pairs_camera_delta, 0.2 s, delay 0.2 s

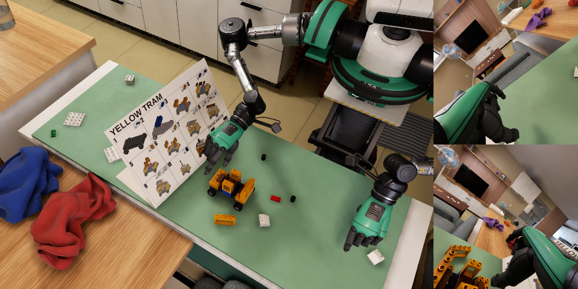R -1 66 1047, -34 83 44, -57 19 -80, 54, tips 16 -1 125, 15 93 125, 6 44 74, -10 41 66, -21 39 59. L 356 237 929, -1 62 78, 54 -65 53, 48, tips 15 -4 124, 15 -89 125, 6 -44 74, -10 -41 66, -22 -39 59. Base. Camera 1017, 0 -62 -78

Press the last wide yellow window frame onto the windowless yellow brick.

R: position x=+8 y=+30 z=-25 rotation rx=+5.6 ry=+13.7 rz=+7.8 grip=-5 thumb thumb_x=-1 thumb_y=+1 thumb_z=+0 index index_x=-1 index_y=-1 index_z=+0 middle middle_x=-1 middle_y=+0 middle_z=+0 ring ring_x=+0 ring_y=-1 ring_z=+0 little little_x=+0 little_y=+1 little_z=+0 | L: position x=+0 y=+0 z=+0 thumb thumb_x=+0 thumb_y=+0 thumb_z=+0 index index_x=+0 index_y=+0 index_z=+0 middle middle_x=+0 middle_y=+0 middle_z=-1 ring ring_x=+0 ring_y=+1 ring_z=+1 little little_x=+0 little_y=+1 little_z=+0 | base forward=+0 left=+0 turn_left=+0.0
